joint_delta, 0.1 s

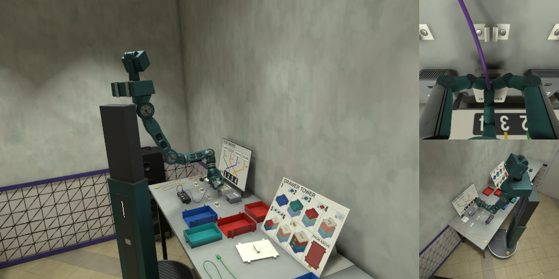R joints 36 16 76 -34 -95 -60, 387 -297 49, 24 -15 -96, 87 46 14, 4, tips 0 -13 136, 12 7 136, -4 2 131. Torso joints 792. Base. Camera -1131 -1317 825, 80 56 -23, 56 -82 -6

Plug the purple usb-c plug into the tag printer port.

R501480527505540526496t500506496i491495494m500500501 B500500500
